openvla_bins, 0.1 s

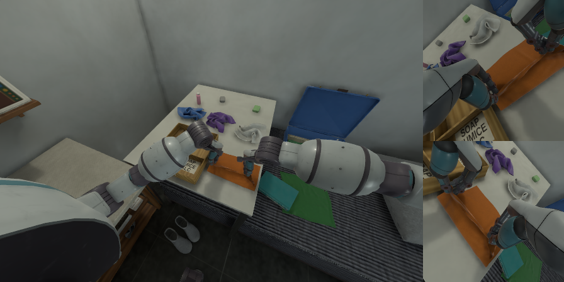R 179 152 700, 0 82 57, 2 -57 82, 0, tips 21 50 154, 31 60 154, 6 61 155. L 5 111 751, -13 80 58, -52 44 -73, 0, tips 22 -51 152, 30 -69 154, 6 -65 152. Base. Head 22 49. Camera 690, 0 -66 -75

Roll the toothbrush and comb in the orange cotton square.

129 128 132 126 127 129 1 128 128 128 128 128 128 128 128 128 129 128 131 126 127 129 0 128 128 128 128 128 128 128 128 128 128 128 128 128 128
